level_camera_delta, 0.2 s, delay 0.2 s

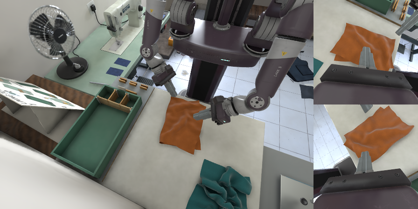R 56 581 434, 46 75 -47, -71 0 -70, 0. L 146 571 305, -73 68 9, 12 -1 99, 0. Base. Camera 657, -3 84 54, 100 4 0

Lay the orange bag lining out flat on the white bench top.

R497499495499506499501 L495496479499495500500 B500500500
